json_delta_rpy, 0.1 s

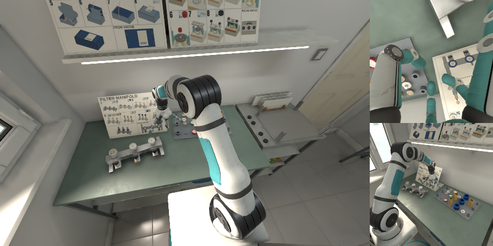R 628 202 126, 0 1 -100, 96 29 0, 40, tips 0 -28 133, 113 -37 129, 16 23 133, -16 22 133, -109 -36 133. Base. Camera 20 174 817, 65 -12 -75, -18 -98 0

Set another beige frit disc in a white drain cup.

{"arm": {"position": {"x": 9.4, "y": -20.8, "z": -4.2}, "rotation": {"roll": 0.2, "pitch": 0.2, "yaw": -2.1}}}
